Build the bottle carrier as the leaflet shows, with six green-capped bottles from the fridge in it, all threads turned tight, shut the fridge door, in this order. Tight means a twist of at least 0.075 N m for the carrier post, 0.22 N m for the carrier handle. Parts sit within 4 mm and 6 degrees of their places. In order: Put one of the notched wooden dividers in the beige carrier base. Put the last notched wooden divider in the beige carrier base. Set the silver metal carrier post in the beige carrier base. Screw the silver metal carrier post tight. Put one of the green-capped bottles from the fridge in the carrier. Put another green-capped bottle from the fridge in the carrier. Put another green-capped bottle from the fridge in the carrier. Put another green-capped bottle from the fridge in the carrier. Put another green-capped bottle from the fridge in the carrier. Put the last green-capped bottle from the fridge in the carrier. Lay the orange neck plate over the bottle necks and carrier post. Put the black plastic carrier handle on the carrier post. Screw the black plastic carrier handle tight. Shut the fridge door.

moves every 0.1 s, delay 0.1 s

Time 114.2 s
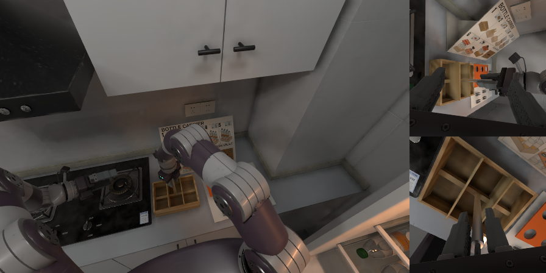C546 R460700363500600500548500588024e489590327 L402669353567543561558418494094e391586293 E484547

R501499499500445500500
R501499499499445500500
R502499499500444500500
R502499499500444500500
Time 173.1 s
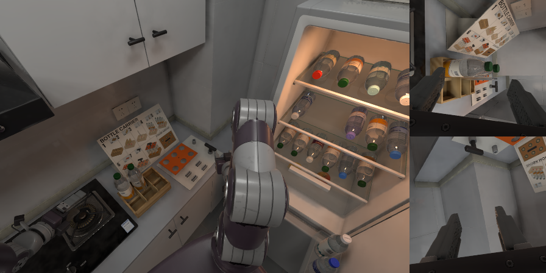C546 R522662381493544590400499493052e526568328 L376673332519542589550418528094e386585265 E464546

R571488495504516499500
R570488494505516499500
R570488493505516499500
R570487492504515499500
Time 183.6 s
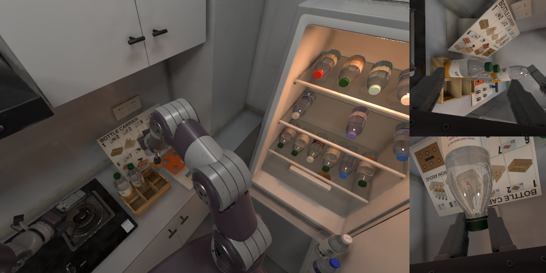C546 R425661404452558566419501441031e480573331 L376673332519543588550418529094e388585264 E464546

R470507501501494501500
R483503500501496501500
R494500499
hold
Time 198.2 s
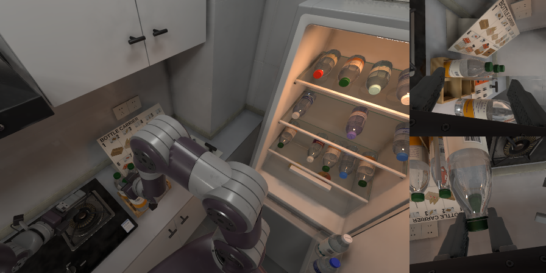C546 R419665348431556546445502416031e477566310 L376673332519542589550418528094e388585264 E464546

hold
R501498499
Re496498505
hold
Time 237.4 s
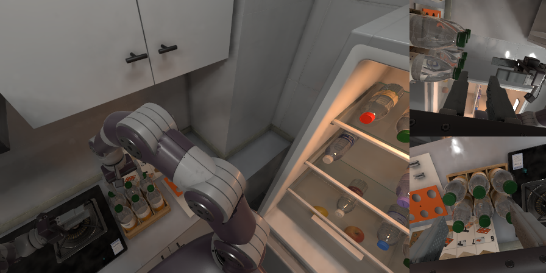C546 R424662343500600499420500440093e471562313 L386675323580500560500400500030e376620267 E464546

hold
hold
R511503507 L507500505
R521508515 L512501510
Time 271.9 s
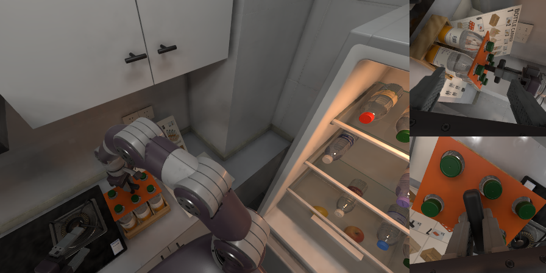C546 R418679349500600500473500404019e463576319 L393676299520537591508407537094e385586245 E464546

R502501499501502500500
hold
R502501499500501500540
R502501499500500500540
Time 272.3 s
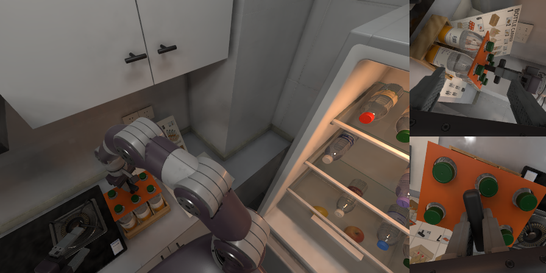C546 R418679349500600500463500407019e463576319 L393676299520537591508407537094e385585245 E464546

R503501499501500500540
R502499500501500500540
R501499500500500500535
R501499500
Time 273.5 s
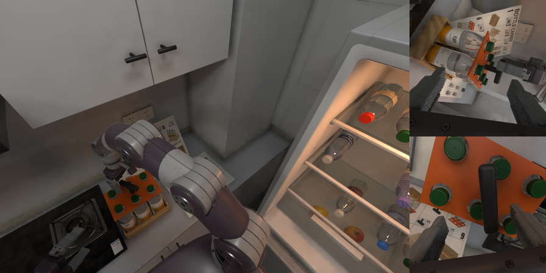C546 R413677357500600500472500404094e461580323 L393676299520537591508407537094e385585245 E464546

R503498531501488500500
R513499527501487500500
R522499520500487500500
R526499506500487500500
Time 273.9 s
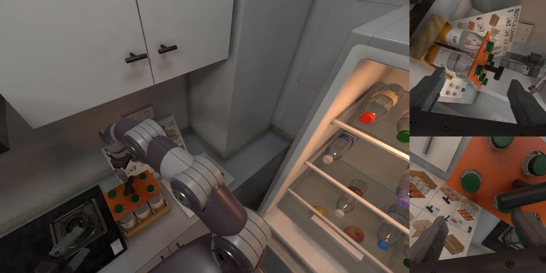C546 R416677369500600500490500401094e462586329 L393676299520537591508407537094e385585245 E464546

R527500493500487500500
R521499481500487500500
R513499472500487500500
R500499467500487500500
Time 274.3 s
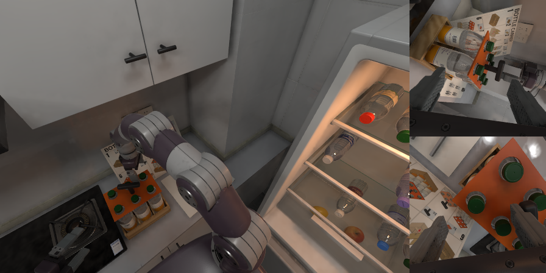C546 R425677365500600500509500400093e467579328 L393676299520537591508407537094e384585245 E464546

R488499467500487500500
R476499474500487499500
R467499483500487500500
R464500495499487500500
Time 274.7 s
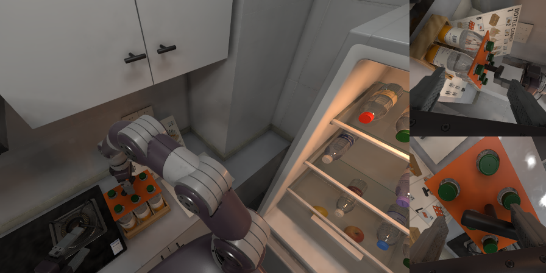C546 R418677353500600501529501404094e464576322 L393676299520537591508407537094e384585245 E464546

R466500506499488500500
R477499512500491501500
R488499513500494501500
R494498513500495501500
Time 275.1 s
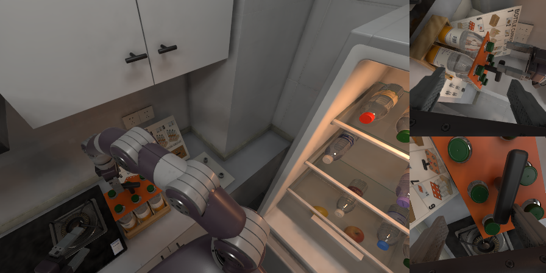C546 R406677356501600500544500410094e457585322 L393676299520538591508407537094e385585245 E464546

R498499508501496501500
hold
hold
R501499500
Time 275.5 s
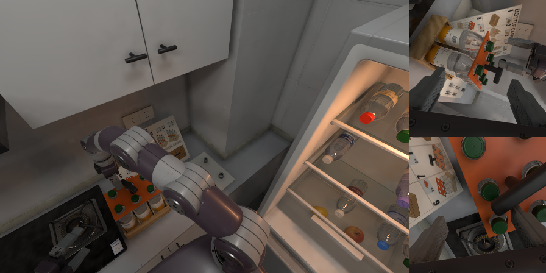C546 R404677358500600500548500412094e456587324 L393676299520537591508407537094e385585245 E464546

R500499504502499502500
R499499509503496504500
R503498517503492504500
R510498523502489503500
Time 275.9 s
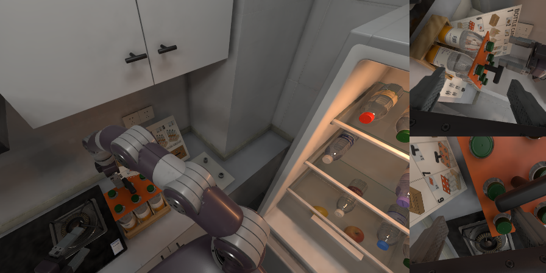C546 R403677361497600503552504414094e456586325 L393676299520537591508407537094e385585245 E464546

R520499518502488502500
R527500508501487500500
R528499494501487499500
R526499482501487499500
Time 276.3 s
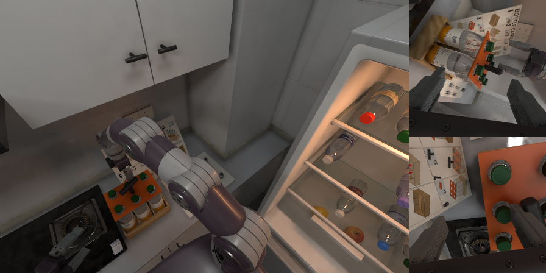C546 R412677367494600504566507425094e461583328 L393676299520537591508407537094e385585245 E464546

R518498471501487500500
R508499464500487499500
R494499463500487499500
R482499467501487499500
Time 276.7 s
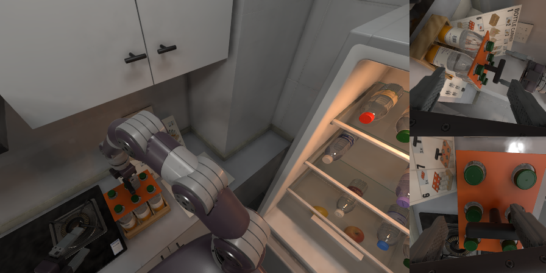C546 R416677354494600505580508440094e463574323 L393676299520537591508407537094e384585245 E464546

R473499476501487499500
R468500487500487499500
R468500500500487500500
R472499511500487500500
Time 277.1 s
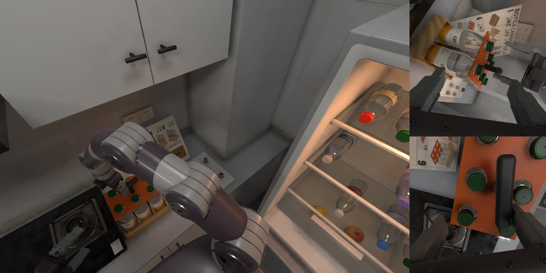C546 R404677346495600505590507457094e458577317 L393676300520537591508407537094e385585245 E464546

R482499521501488500500
R493499526501488501500
R507499525501487501500
R519499520501487500500
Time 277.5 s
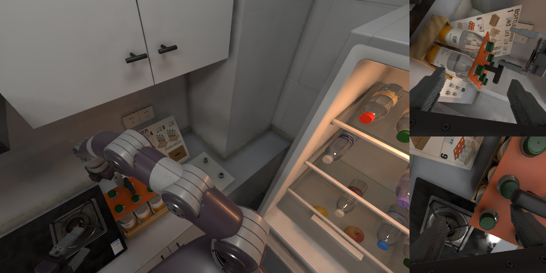C546 R398677355494600504597507475094e454586321 L393676299520537591508407537094e385585245 E464546

R528499509501487500500
R533499498501487500500
R532500484501487499500
R526499473501487499500
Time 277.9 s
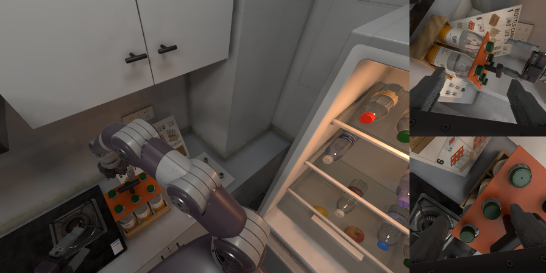C546 R409677357493600505600507495094e459580323 L393676299520537591508407537094e385585245 E464546

R516499465501487499500
R504500462500487499500
R491500465500487498500
R481500471500488499500
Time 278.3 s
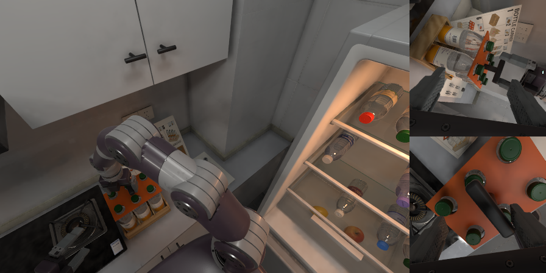C546 R413678343493600505599506515094e461572316 L393676299520537591508407537094e384585245 E464546

R474500482500488499500
R471499494501487500500
R474499507501487500500
R482499517500487500500
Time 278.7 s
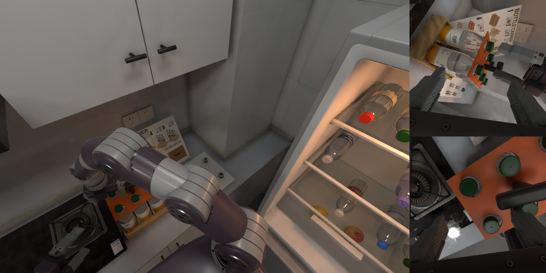C546 R402678337494600505594504534094e456576312 L393676300520537591508407537094e385586245 E464546

R494499525500487500500
R506500527501487500500
R519500522501487500500
R529499515501487500500
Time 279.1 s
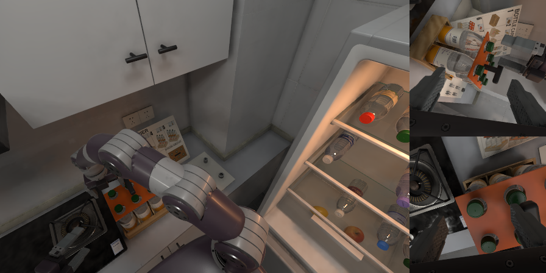C546 R401678347495600504585503552094e455582316 L393676299520538591508407537094e385585245 E464546

R536499503501487499500
R537499492500488498500
R532500483499489497500
R523500478499490497500
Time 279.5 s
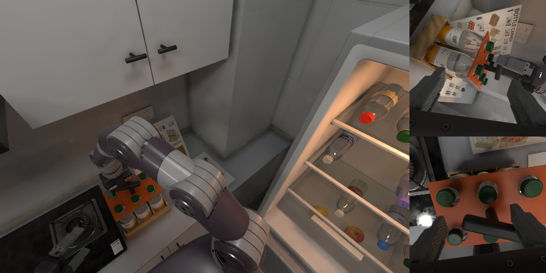C546 R414678347495600504574501567094e461574318 L393676299520537591508407537094e385585245 E464546

R515500478499492497500
R508500480499494497500
R504500484499495498500
R502499489498496498500
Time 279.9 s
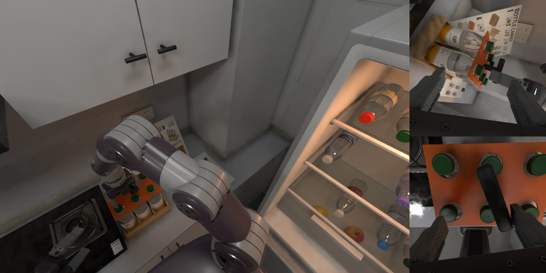C546 R419679338499600502566499576094e462570314 L393676299520537591508407537094e385586245 E464546

R502499494
hold
hold
R500499507
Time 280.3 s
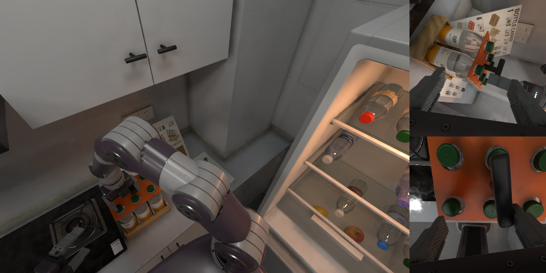C546 R419679336500600500564500577094e462570313 L393676299520537591508407537094e385585245 E464546

R500499516
R500499521
R501500522500501500476
R500499520
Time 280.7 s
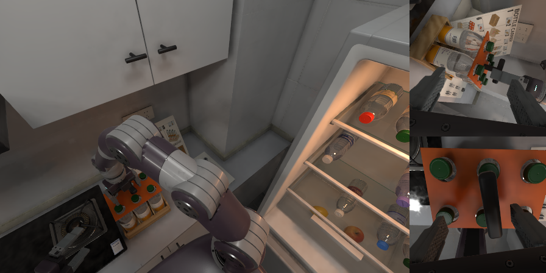C546 R419679343500600500564500577094e462572316 L393676299520537591508407537094e385585245 E464546

R500499515
R501498508
hold
hold
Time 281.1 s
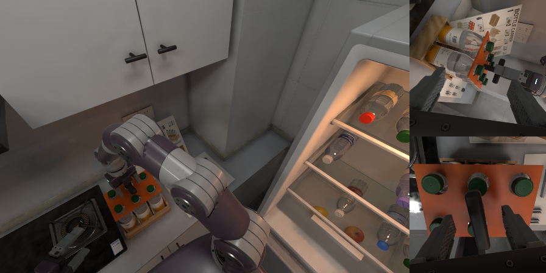C546 R419678348500600500564500577070e462574320 L393676299520537591508407537094e385585245 E464546

R501500499500500500460
R501500500500500500460
R501499500500500500460
R502499500500500500470
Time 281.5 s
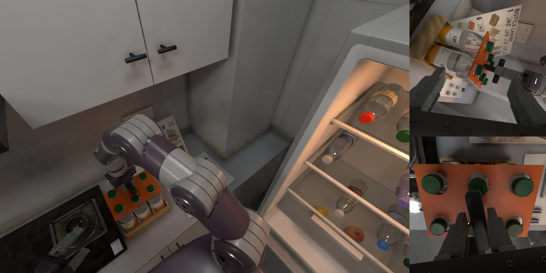C546 R419679349500600500564500577019e462574320 L393676299520537591508407537094e385585245 E464546

hold
hold
R501499499500503500500
R501499499500519501500
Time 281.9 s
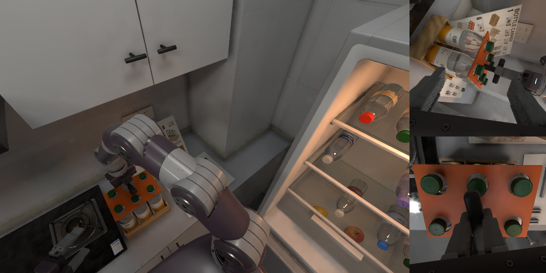C546 R419679349500600500565500576019e462574320 L393676299520537591508407537094e385585245 E464546

R501499499500536501500
R501499499500545501500
R501499499500546501500
R501499499500546501500
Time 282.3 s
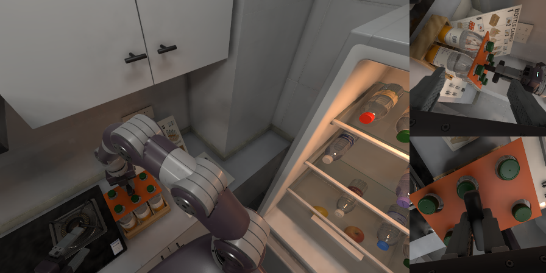C546 R419679348500600500594500533019e462574320 L393676299520537591508407537094e385585245 E464546

R501499499500546501500
R500499499500546501500
R500499499501544501500
R501499499501538501500
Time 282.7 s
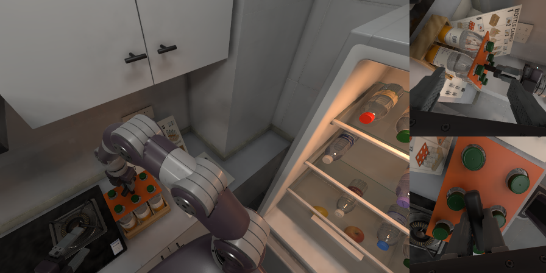C546 R419679348501600500594499466019e462574320 L393676299520537591508407537094e385585245 E464546

R501499499501531501500
R500499499501525501500
R500499499501520501500
R500499499501515501500
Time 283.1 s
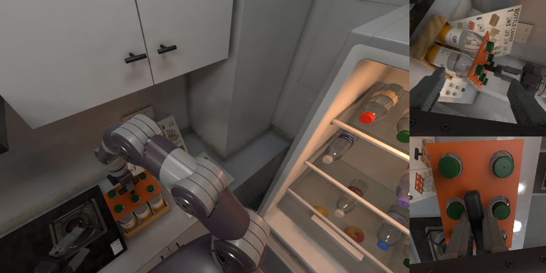C546 R419679348500600500571500430019e462574320 L393676299520537591508407537094e385585245 E464546

R500499499500511501500
R500499499500508501500
hold
R501499499500503501500
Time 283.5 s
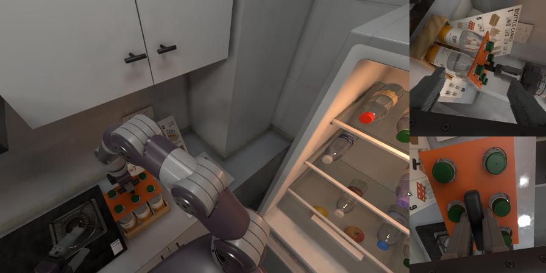C546 R419679348500600500562500422019e462574320 L393676299520537591508407537094e384585245 E464546

hold
hold
R500499499500502500531
hold
hold
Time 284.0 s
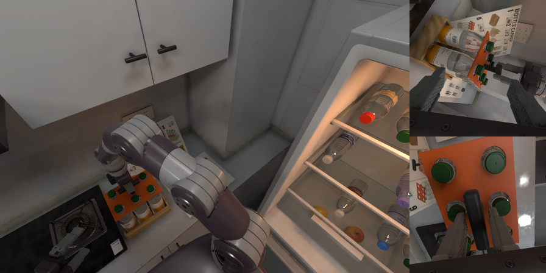C546 R418679348501600500561499421048e462574320 L393676299520537591508407537094e385585245 E464546

hold
R502492500
R502480500
R505473500501503501500
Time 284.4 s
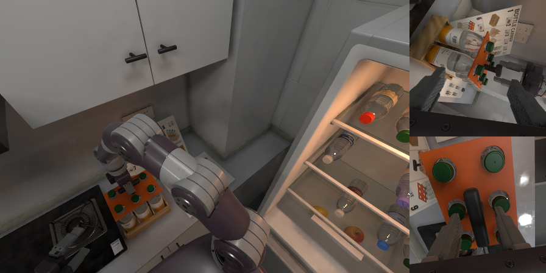C546 R419676348500600500561500420050e463574320 L393676299520537591508407537094e385585245 E464546

R509472500500508501500
R513478501500512502500
R517486502500516503500
R519492502500518503500
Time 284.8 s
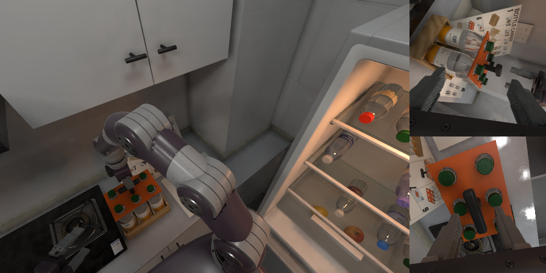C546 R422666349497600501549502413050e468566318 L393676299520537591508407537094e385586245 E464546

R520495501500519503500
R520496501500519503500
R520496501501518503500
R520496501501518503496
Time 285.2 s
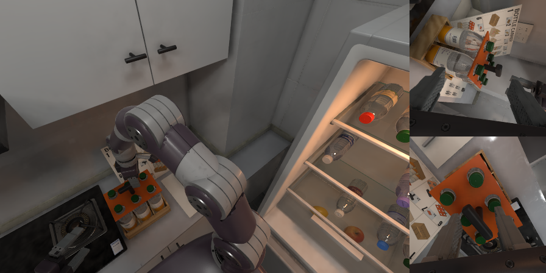C546 R430664350493600502522504403050e474560317 L393676299520537591508407537094e385586245 E464546

R520497501501518504500
R520498502502518504474
R521498502502518504500
R521498501502518505484
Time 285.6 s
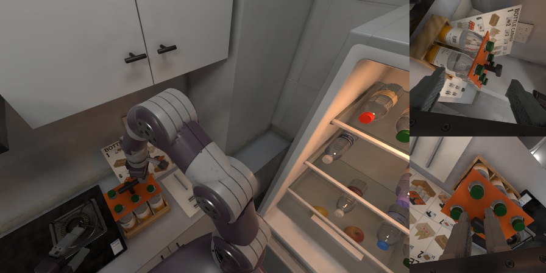C546 R438663350489599508495507400022e481555315 L393676299520537591508407537094e384586245 E464546

R521498501502518506500
R521498502503518506495e512490497 Le501500500
R522498503504517506500
R523498503504517507500
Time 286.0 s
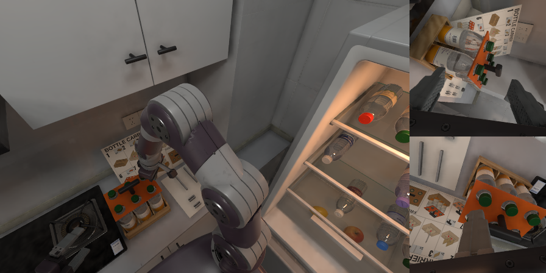C546 R447663351483597516467509406000e487552313 L393676299520537591508407537094e385586245 E464546

R523498503505516508500
R525497505505516508500
R526496506506515509500
R528495507507515510500
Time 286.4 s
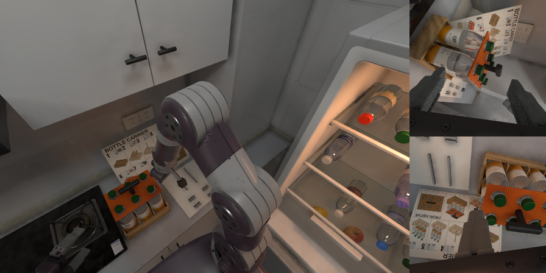C546 R457663353476593527444510418000e494549311 L393677299520537591508407537094e385587245 E464546

R530494507507514510500
R534492510508513510500
R539491512508512512500
R541489514508510513500
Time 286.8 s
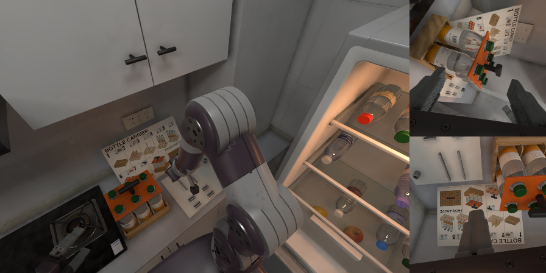C546 R470660357469585543427508432000e503549306 L393677300520537591508407537094e384587245 E464546

R542487514508509512500e525500494
R537487512507507510500e521498499 Le503500500
R529489508506505508500
R519492506504503505500
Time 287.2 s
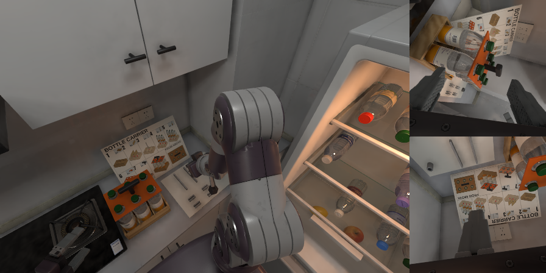C546 R486654362460573556419501441000e513548305 L393676300520537591508407537094e385586245 E464546

hold
R502499501
hold
hold
